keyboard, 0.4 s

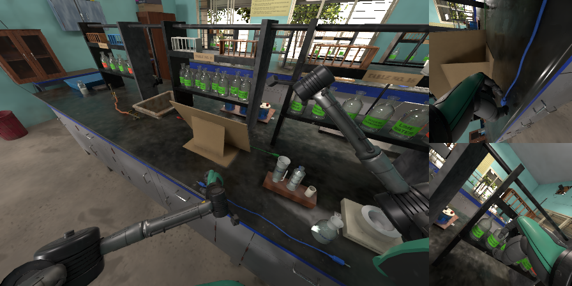R 336 201 507, 39 81 43, 44 -58 68, 15, tips 15 25 124, 15 68 126, 6 43 75, -10 40 66, -22 39 60. L -38 541 367, -60 71 37, -53 -1 -85, 16, tips 15 -25 124, 15 -68 126, 6 -44 75, -10 -40 66, -21 -39 60. Base. Head -8 38. Camera 558, 0 63 77, 100 0 0

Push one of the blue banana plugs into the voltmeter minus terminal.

L> a6 f4 w6 x1
